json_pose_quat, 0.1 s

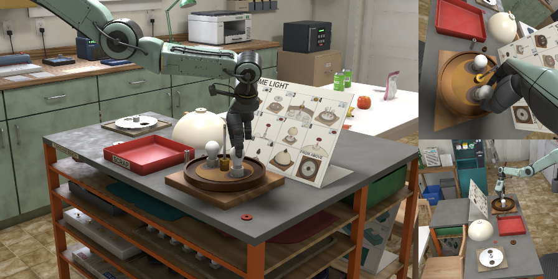R 675 -201 120, -6 -26 -96, 23 94 -26, 24, tips 19 27 149, 20 85 150, 8 54 76, -13 52 67. Base. Camera 147 -1456 606, 32 90 -31, 94 -34 -1
{"arm": {"position": [0.675, -0.201, 0.120], "rotation": [0.016, -0.119, -0.984, 0.132], "gripper": 0.024, "thumb": [0.019, 0.027, 0.149], "index": [0.020, 0.085, 0.150], "middle": [0.008, 0.054, 0.076], "ring": [-0.013, 0.052, 0.067]}, "base": [0.000, 0.000, 0.000]}

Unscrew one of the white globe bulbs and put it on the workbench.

{"arm": {"rotation": [0.017, -0.128, -0.983, 0.132], "gripper": 0.025, "thumb": [0.019, 0.026, 0.149], "middle": [0.009, 0.054, 0.076]}, "base": [0.000, 0.000, -0.001]}
